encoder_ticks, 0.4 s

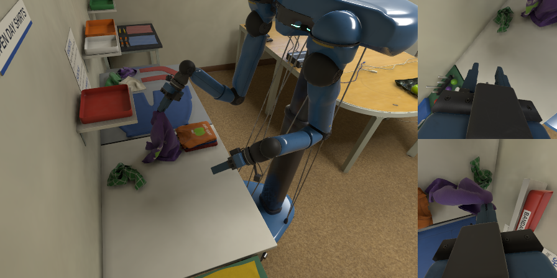R joints 1 5 128 10 -93 -108, 545 -184 339, 63 16 -76, 70 30 65, 3. L joints 16 -32 140 33 -63 -84, 401 197 285, 77 -28 -57, -62 -53 -58, 40. Torso joints 793. Base. Camera 652 769 1023, -25 -69 -68, -95 32 3
2057,2101,3508,2160,987,823,3,2234,1688,3636,2424,1334,1091,40,793,0,0,2048

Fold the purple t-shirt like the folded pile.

2057,2093,3501,2161,1002,820,0,2234,1685,3625,2428,1346,1081,40,837,0,0,2048
